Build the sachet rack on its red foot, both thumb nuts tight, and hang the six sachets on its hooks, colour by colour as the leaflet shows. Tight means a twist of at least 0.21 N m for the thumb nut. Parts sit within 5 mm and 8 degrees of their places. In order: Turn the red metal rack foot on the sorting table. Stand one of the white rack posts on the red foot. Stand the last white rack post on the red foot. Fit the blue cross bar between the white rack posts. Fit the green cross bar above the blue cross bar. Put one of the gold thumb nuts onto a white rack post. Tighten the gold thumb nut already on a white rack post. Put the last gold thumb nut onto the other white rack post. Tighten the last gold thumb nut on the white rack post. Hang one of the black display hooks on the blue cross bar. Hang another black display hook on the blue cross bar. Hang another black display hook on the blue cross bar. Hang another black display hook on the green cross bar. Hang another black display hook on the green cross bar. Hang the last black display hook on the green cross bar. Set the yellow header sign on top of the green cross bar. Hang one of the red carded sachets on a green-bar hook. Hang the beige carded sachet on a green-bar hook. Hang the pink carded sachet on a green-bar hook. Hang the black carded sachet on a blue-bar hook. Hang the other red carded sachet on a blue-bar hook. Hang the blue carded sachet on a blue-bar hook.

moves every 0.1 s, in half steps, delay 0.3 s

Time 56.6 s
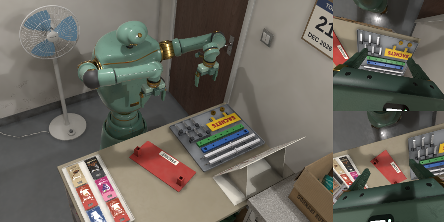C544 R500811580500600500587500549110e429759561 L572815631499600500587501550110e591782696

hold
B501499497
B505498488
R497500499 B511496477
L498500496 B515494466
B519492457
B522491450
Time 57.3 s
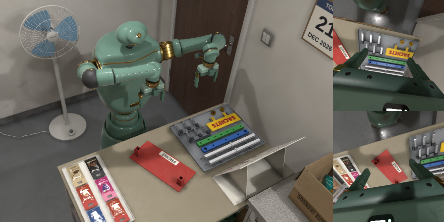C544 R498811578500600500588500547110e427759560 L571815627499600500588501548110e591782693

B523490447
B523489446
B522490450
R499498503 B520491455
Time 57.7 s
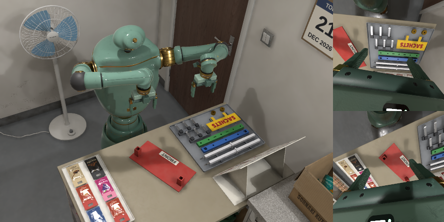C544 R486811564500600500594500535110e415759556 L565815603499600500593501536110e594782669

B517493462
B513495472
B508497484
hold
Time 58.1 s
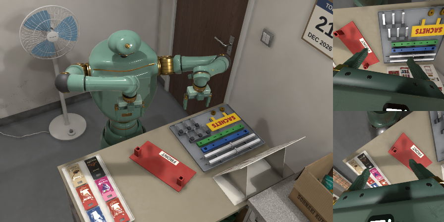C544 R472811552500600500597500523110e399759553 L556815580499600501597500524110e592782638

hold
hold
hold
hold
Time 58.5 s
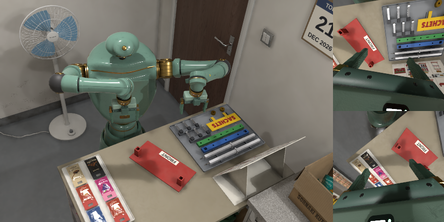C544 R466811547500600500598500517110e393759552 L551815571499600501598500519110e590782626

R501506502500510500460 L497504495500508500460
R504516503500522500460 L497512484500518500460
R508530503500538500460 L494522470500532500460
R512540501500552500481 L489530459500542500484
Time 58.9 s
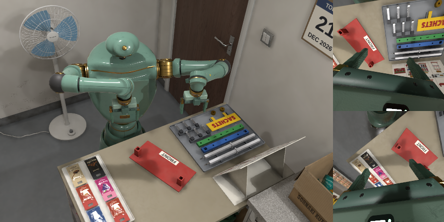C544 R466811547500600500599500517110e393759552 L551815571499600501598501518110e590782626

R513548503500564500500 L489540450500554500500
R513552505500568500500 L485544443498562501500
R515552504500570500500 L485546438498566501500
R515552504500570500500 L485546438498566501500
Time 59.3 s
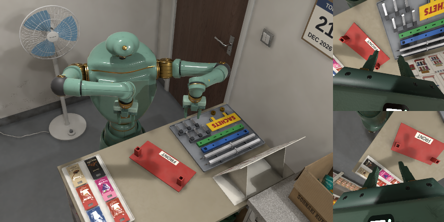C544 R468818547500600500599500486055e395762550 L550820564499600501600501493055e590784621

R513552505500570500500 L486546440498566501500
R513554505499570498500 L485548438497566499500
R513554505499570498500 L485548438497566499500
R515552504500570500500 L485546438497566499500
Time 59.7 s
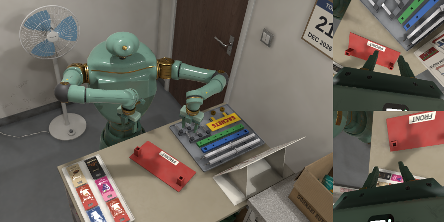C544 R471830548499600500580501439055e398768547 L547830551499600502586502448055e587790610

R515552504500570500500 L485546438498566501500
R515552504500570500500 L485546438498566501500
R513552505500570500500 L485546438497566499500
R513552505500570500500 L485546438496566500500
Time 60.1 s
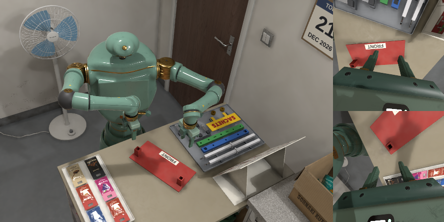C544 R474841549499600500539501408055e402776544 L545840538500600501552501414055e582798599

R515552504500570500500 L486546440496566500500
R515552504500568500500 L486546440497566499500
R513548505498564501500 L486546440497566499500
R511544504498560501500 L486546440497564499500
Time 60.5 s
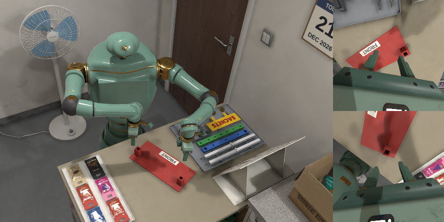C544 R477853549499600501489501401055e405785542 L542850525499600501506501400055e574808589

R510534502499546498500 L487540446497558499500
R505522502499530498500 L488534453497550499500
R502510504500516500500 L491524464497538499500
R501502502 L495516476497526499500
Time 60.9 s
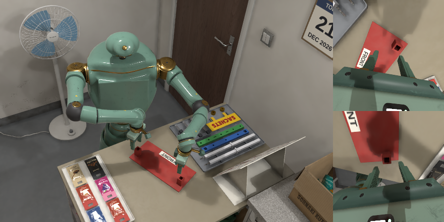C544 R480863550499600500447500415055e409794542 L539860512499600501460501408055e563816580

L499506489497514499500
hold
L500498500
hold
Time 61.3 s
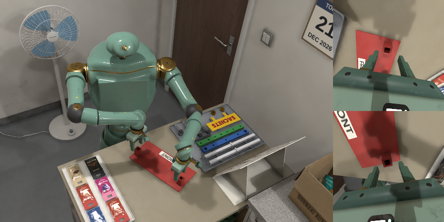C544 R481865550499600500438500421055e410797541 L538865506499600501439501421055e554819575

hold
hold
L498498501
R499498503 L498496501
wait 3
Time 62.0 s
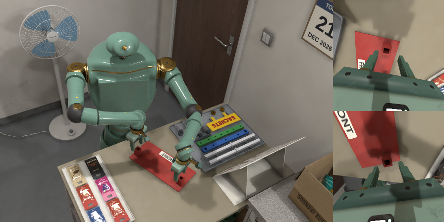C544 R481865550499600500439500421055e410797541 L538865506500600500438500421055e553820575

R504512498 L505512502
R507526496499500498500 L511526504
R510536497 L513538505
R508540498 L511542504
R504540500 L506544504
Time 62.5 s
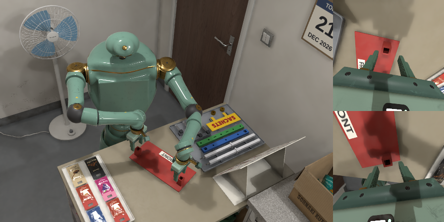C544 R481865550499600500439500421055e410797541 L538865505500600500438500421055e553820575

R501538502 L502540504
R499530503 L499530503
R500520500 L498520501
R500510500 L500512500
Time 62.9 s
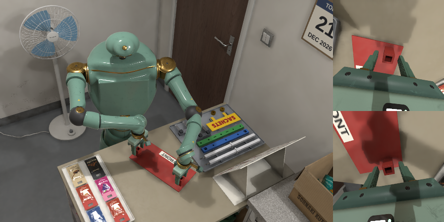C544 R483874549500600500439500421055e412802542 L540875506500600500438500421055e553824577

hold
hold
R499498503500502500460 L498498501500498500460
R499498503500502500460 L499498503500498500460
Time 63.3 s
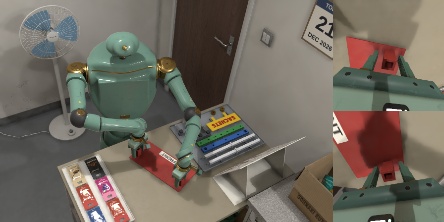C544 R483879549500600500439500421055e412805542 L540880506500600500438500421055e552827577

R500498500500500500460 L500498500500500500460
R500500500500500500490 L501498502499500498490
R500500500501500497490 L501498502497500499490
R500500500501500497490 L501498502498500501490
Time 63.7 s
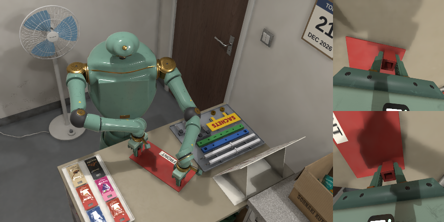C544 R483879549500600500438500422028e412805542 L540880506500600500439500421028e552827577

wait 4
R500488500 L501486502
R500476500 L501474502
R496464495501496497500 L503462505498496501500
R490460494501490497500 L503456512499490498500
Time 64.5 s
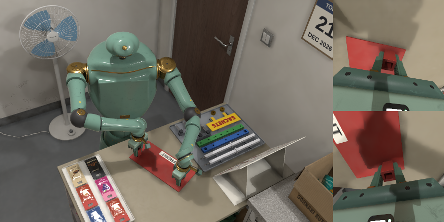C544 R483879549500600499438499421028e412805542 L540880506500600501439501421028e552827577

R479470479503478496500 L509468522499480498500
R471484468503468496500 L513482531500470500500
R471490459503464496500 L514482538500464500500
R473482460503464496500 L511480541500464500500
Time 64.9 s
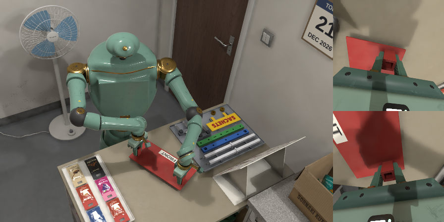C544 R482875548499600499442498419028e411802542 L541876507500600500442500418028e555825578

R474482461504464498500 L508482543501464502500
R479486461504464498500 L506486544501464502500
R482492460503462496500 L502490546501464502500
R485490461504462498500 L501488547501464502500
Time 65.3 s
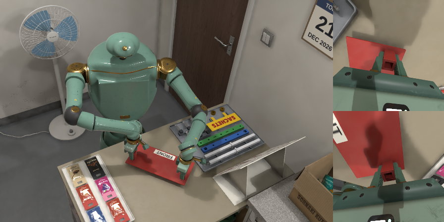C544 R476874539499600498464498407028e405799541 L544874514501600499464500407028e563826584

R490490461504462498500 L497486548501462502500
R492490461504462498500 L493486550501462502500
R496492464504462500500 L490488552501462502500
R498490465503462501500 L487488551501462502500
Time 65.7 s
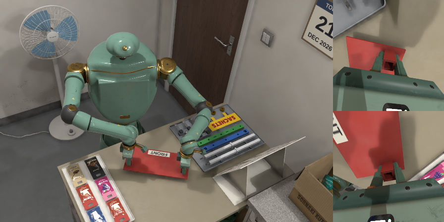C544 R472873529500600498489498401028e402797541 L545874523500600500490500400028e570826591

R501490466503462501500 L484488550501462502500e519500526
R504490467503462501500 L480486550501462502500e517498525
R506490468503462501500 L477486549501462502500e518492522
R510492471504462503500 L475488548501462502500e516488519
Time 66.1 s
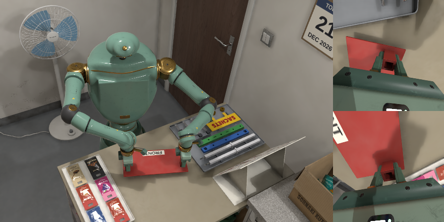C544 R471873520501600499517498401028e403797541 L543874534501600500517500402028e576824597

R509502482504470503500 L478498537502472504500e511496513
R505510493502482504500 L484506521499482503500e504502509
R501516502501490502500 L489512510e500508504
R499516507 L495512503501496502500e498508501
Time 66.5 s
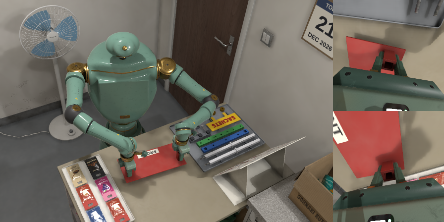C544 R473873511501600499542498409028e408798541 L539874544501600500543499410028e579824602

R500512509504498503500 L496508502e497506499
R502506508 L497502499e497502499
Le499500498
L497498499498498501500
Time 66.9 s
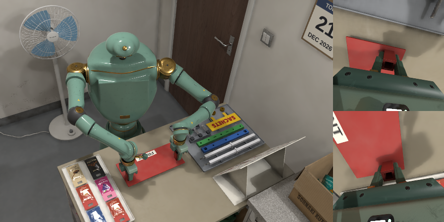C544 R473878509502600499549498413028e410801541 L537879547501600500549499413028e579826604

hold
hold
R502510508501498502527 L497506499498498501527
hold
